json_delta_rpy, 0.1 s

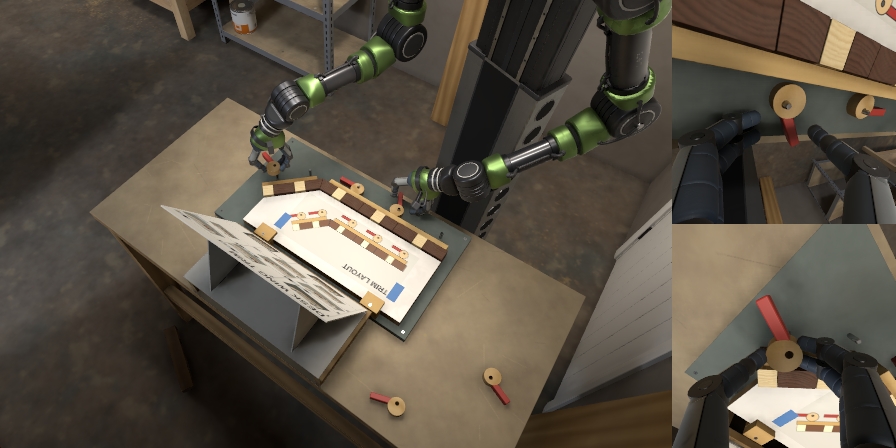R 502 -240 86, 0 0 -100, -95 30 0, 31, tips 0 -25 145, 12 22 145, -12 23 145. L 250 49 50, 16 -32 -93, 41 -84 36, 51, tips 0 35 146, 12 -33 146, -12 -33 146. Base. Camera 812 547 1094, -29 -44 -85, -83 56 -1

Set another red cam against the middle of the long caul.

{"right": {"grip": 0.13}, "left": {"position": {"x": -4.5, "y": -9.7, "z": 0.2}}}
